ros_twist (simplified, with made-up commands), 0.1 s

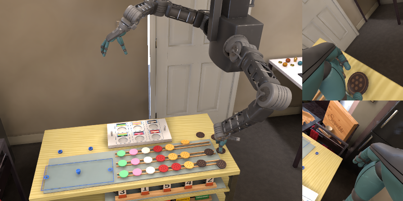R 637 -9 488, 0 0 -100, 100 0 0, 96, tips 15 -12 123, 21 106 124, 4 106 125, -13 107 122. L 105 315 20, 1 1 -100, 43 90 1, 34, tips 15 -13 115, 15 -80 112, 6 -43 73, -10 -40 65. Base. Camera 674 1425 1095, -13 -83 -54, -99 16 -1

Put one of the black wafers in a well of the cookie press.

right_twist: {linear: {x: 0.000, y: 0.000, z: 0.000}, angular: {x: 0.00, y: 0.00, z: 0.00}}
right_gripper: {position: 0.096}
right_thumb: {thumb_x: 0.000, thumb_y: 0.000, thumb_z: 0.000}
right_index: {index_x: 0.000, index_y: 0.000, index_z: 0.000}
right_middle: {middle_x: 0.000, middle_y: 0.000, middle_z: 0.000}
right_ring: {ring_x: 0.000, ring_y: 0.000, ring_z: 0.000}
left_twist: {linear: {x: 0.006, y: 0.003, z: -0.065}, angular: {x: 0.00, y: 0.00, z: 0.00}}
left_gripper: {position: 0.030}
left_thumb: {thumb_x: 0.000, thumb_y: -0.001, thumb_z: -0.065}
left_index: {index_x: 0.011, index_y: 0.012, index_z: -0.052}
left_middle: {middle_x: 0.000, middle_y: 0.000, middle_z: 0.041}
left_ring: {ring_x: 0.000, ring_y: 0.000, ring_z: 0.040}
cmd_vel: {linear: {x: 0.000, y: 0.000}, angular: {z: 0.00}}
